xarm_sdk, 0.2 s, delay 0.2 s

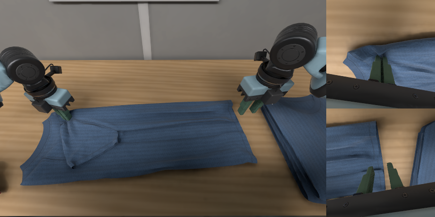R 493 -262 883, 0 0 -100, 17 -98 0, 30. L 510 333 825, 0 0 -100, -24 -97 0, 3. Base. Head 0 52. Camera 204 0 1258, 62 0 -79, 0 -100 0
right.set_servo_cartesian([493.4, -261.6, 882.6, -179.9, -0.1, 10.0])
right.set_gripper_position(231)
left.set_servo_cartesian([510.0, 332.8, 824.5, 180.0, 0.1, -14.0])
left.set_gripper_position(20)
base.move(0.0, 0.0, 0.0)
head.move(-0.1, 52.0)

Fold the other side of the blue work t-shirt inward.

right.set_servo_cartesian([493.5, -261.4, 882.3, -179.9, -0.1, 10.0])
left.set_servo_cartesian([513.9, 339.7, 822.6, 179.9, 0.2, -12.1])
left.set_gripper_position(150)
